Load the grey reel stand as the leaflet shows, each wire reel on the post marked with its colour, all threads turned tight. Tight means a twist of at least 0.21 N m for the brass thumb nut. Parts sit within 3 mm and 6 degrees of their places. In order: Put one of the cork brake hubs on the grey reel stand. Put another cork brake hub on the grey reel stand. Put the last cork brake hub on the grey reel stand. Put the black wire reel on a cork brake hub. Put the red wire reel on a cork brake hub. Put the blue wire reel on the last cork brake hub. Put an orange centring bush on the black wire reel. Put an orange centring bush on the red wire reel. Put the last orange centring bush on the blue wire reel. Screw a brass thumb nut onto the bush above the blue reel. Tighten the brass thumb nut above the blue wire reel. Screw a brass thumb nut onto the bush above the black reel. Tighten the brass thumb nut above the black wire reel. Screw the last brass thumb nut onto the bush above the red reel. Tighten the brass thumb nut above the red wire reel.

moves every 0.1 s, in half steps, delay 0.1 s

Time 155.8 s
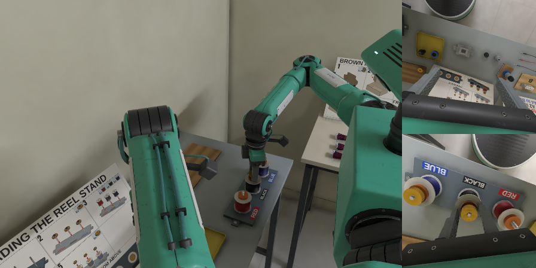C534 R541690467500600500522500402040e598621539 L477621354500600500463500407110e504581266

R503498500501470502500
R503498500500490500500
hold
R502498499500508500500
R500498500500548500500
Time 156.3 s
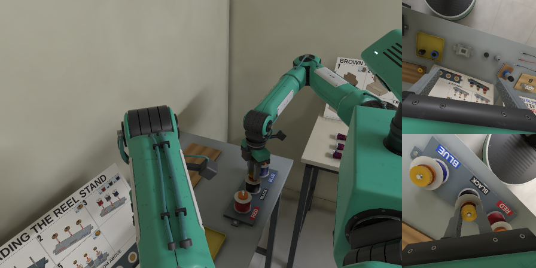C534 R541690467500600500541500409027e598622539 L477621354500600500463500407110e504581266

R500500500500590500500e497502500
R500500500500612500500
R503500500499616498500
R503500500499616498500e501502502
R503500500500616500500
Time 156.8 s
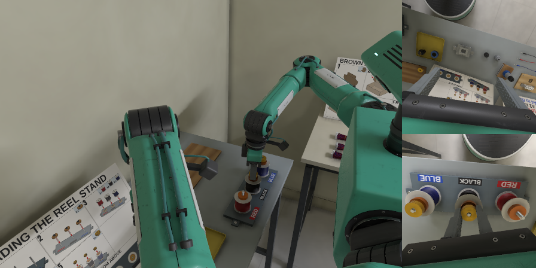C534 R541690467500600500458500409027e598623539 L477621354500600500463500407110e504582266

R501500502500616500500
R501498502500618500500e501504502
R501498502500616500500
R501500502498616501500
R503500500498614501500e500502500
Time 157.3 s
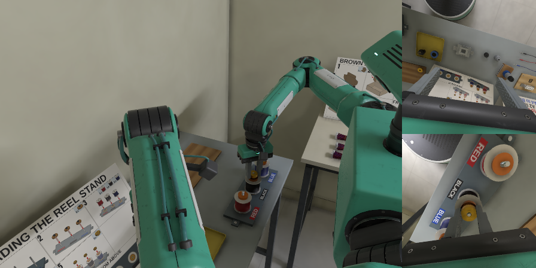C534 R541690467500600501400500493027e598624539 L477621354500600500463500407110e504582266

R503500500500614500500
R503500500500616500500
R503500500500616500500
R503500500500616500500e497502500
R503500500498616501500
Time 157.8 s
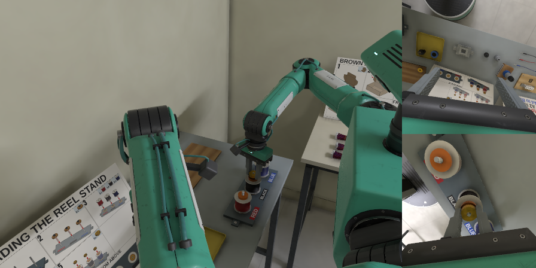C534 R541690467500600501444500583027e598625539 L477621354500600500463500407110e504582266

R503500500498616501500
R503500500497616500500e502506499
R503500500499614498500
R503500500499614498500
R503500500500616500500e501506502
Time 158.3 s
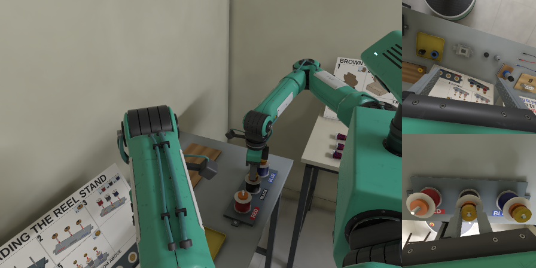C534 R541690467500600500545500589027e598627539 L477621354500600500463500407110e504582266

R503500500500616500500
R502500499500616500500e498500501
R502500499498616501500
R502500499498616501500
R503500500498606501500
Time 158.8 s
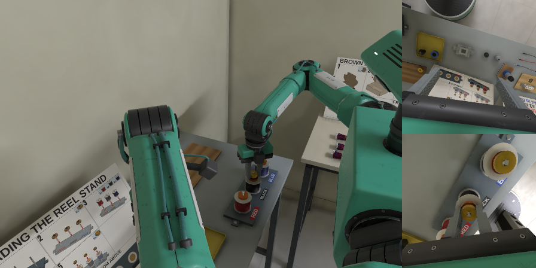C534 R541690467500600500600500504027e598628539 L477621354500600500463500407110e504582266

R503500500500568500500e501502502
hold
R502498499500504500500
hold
R502498499500500500513
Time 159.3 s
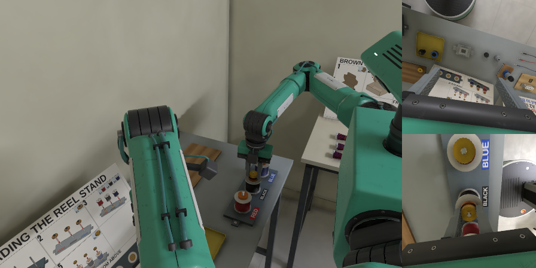C534 R541690467500600500593500464027e598628539 L477621354500600500463500407110e504582266

hold
hold
hold
R503500500500492500500
R503500500500450500500
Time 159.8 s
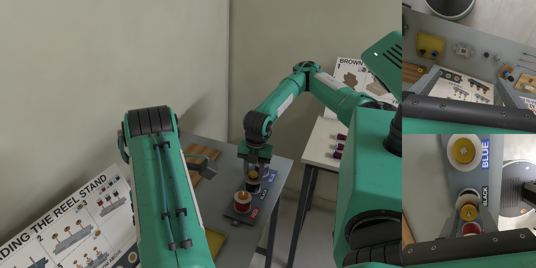C534 R541690467500600500594500466040e598628539 L477621354500600500463500407110e504582266

R503500500500406500500e501496502
R500498500500384500500
R500498500500380500500
R502498499501378502500e498494501
R502498499501380502500
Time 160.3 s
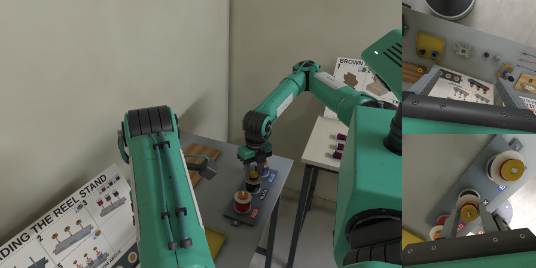C534 R541690467500600500580500560040e598627539 L477621354500600500463500407110e504582266

R502498499500380500500
R502498499500378500500e498492501
R503498500500378500500
R503498500501380502500
R502500499500378500500e498498501
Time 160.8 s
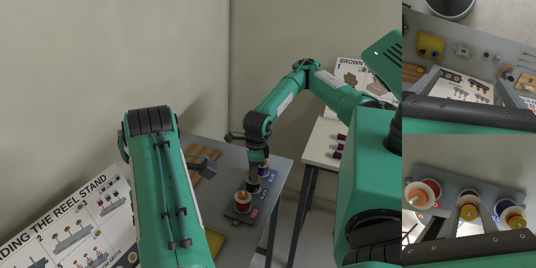C534 R541690467500600501482499598040e598626539 L477621354500600500463500407110e504582266

R500500500500378500500
R500498500500378500500e498492501
R503498500500380500500
R503498500500380500500
R502498499500380500500e498496501
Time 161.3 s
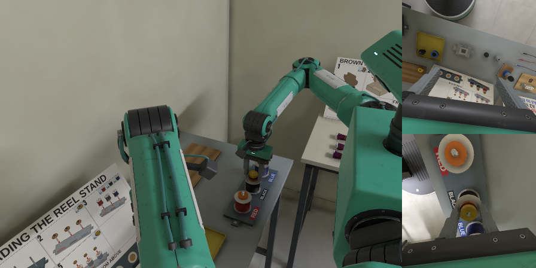C534 R541690467500600500404500528040e598624539 L477621354500600500463500407110e504582266

R502498499500378500500
R502498499500378500500e498494501
R502500499500380500500
R502500499500380500500e500492500 Le498500504
R502500499500378500500
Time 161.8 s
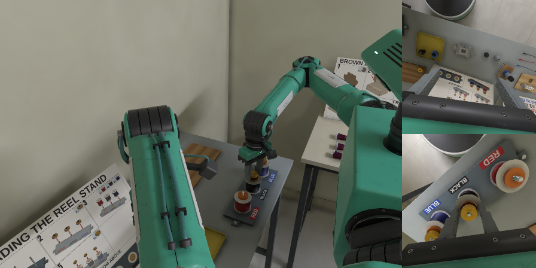C534 R541690467500600500432500427040e598623539 L477621354500600500463500407110e504582266

R500496500501378502500
R503498500500380500500e500496500
R503498500500384500500
R503498500500410500500
R502498499500440500476
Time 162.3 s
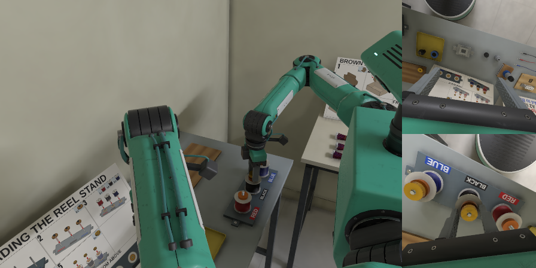C534 R541690467500600500528500404040e598622539 L477621354500600500463500407110e504582266

R502500499500470500500e498492501
hold
hold
R503498500501508502500
R503498500500548500500
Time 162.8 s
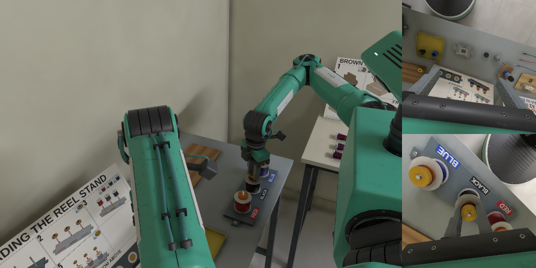C534 R541690467500600500539500408027e598621539 L477621354500600500463500407110e504582266

R503498500500594500500
R503498500500618500500
R503498500500620500500e496500498
R503498500500622500500
R503498500499622498500
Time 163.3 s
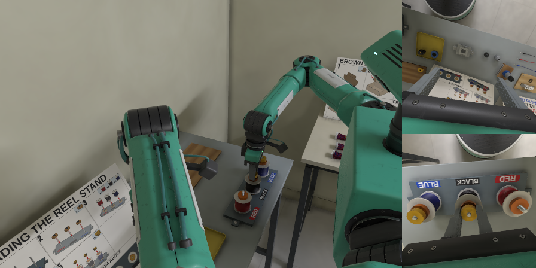C534 R541690467500600500444500417027e598622539 L477621354500600500463500407110e504581266

R503498500499622498500
R503498500500620500500e497504500
R503498500500620500500
R503498500500620500500e500500503
R503498500500620500500
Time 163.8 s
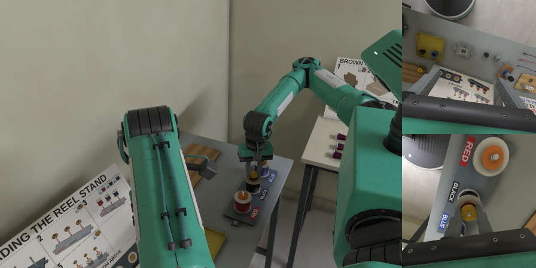C534 R541690467500600501401500513027e598624539 L477621354500600500463500407110e504582266

R503498500498622501500
R503498500498622501500e499500498
R503498500500622500500
R503498500499620498500
R503498500499620498500
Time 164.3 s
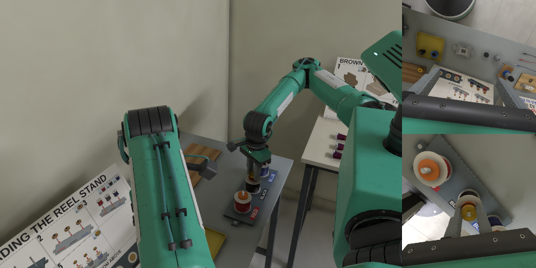C534 R541690467500600500468500595027e598625539 L477621354500600500463500407110e504582266

R503498500499622498500e500506500
R503498500500620500500
R502498499500622500500e498500501
R502498499498616501500
R502498499498576501500
